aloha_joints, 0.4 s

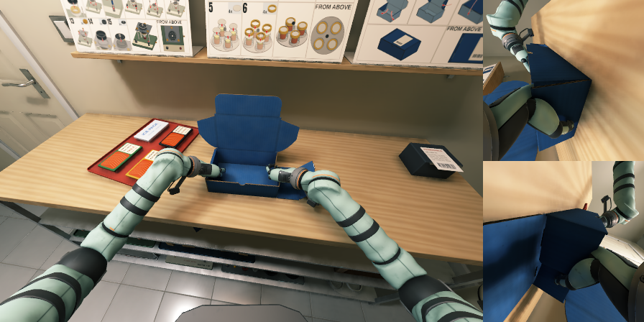R joints 27 32 -23 109 52 -49 -59, 558 -124 48, 88 -2 -47, 2 100 0, 0, tips 11 34 104, 22 45 106, 3 44 105. L joints 38 27 -23 98 72 -74 -51, 562 96 24, 65 0 -76, 6 100 4, 12, tips 9 -25 103, 18 -49 103, 4 -50 103. Torso joints 245. Base. Head 0 39. Camera 136 -1 513, 70 0 -71, -1 -100 0
[0.657, 0.475, -0.396, 1.708, 1.250, -1.291, -0.883, 0.15, 0.009, -0.025, 0.103, 0.018, -0.049, 0.103, 0.004, -0.050, 0.103, 0.466, 0.566, -0.408, 1.904, 0.903, -0.848, -1.024, 0.00, 0.011, 0.034, 0.104, 0.022, 0.045, 0.106, 0.003, 0.044, 0.105, 0.245, 0.000, 0.000, 0.000, -0.007, 0.673]

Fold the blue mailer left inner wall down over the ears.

[0.641, 0.475, -0.389, 1.714, 1.231, -1.251, -0.927, 0.32, 0.014, -0.020, 0.103, 0.017, -0.061, 0.105, 0.004, -0.062, 0.104, 0.458, 0.567, -0.417, 1.890, 0.894, -0.806, -1.066, 0.00, 0.016, 0.059, 0.093, 0.016, 0.029, 0.098, 0.004, 0.036, 0.101, 0.244, 0.000, 0.000, 0.000, -0.007, 0.674]
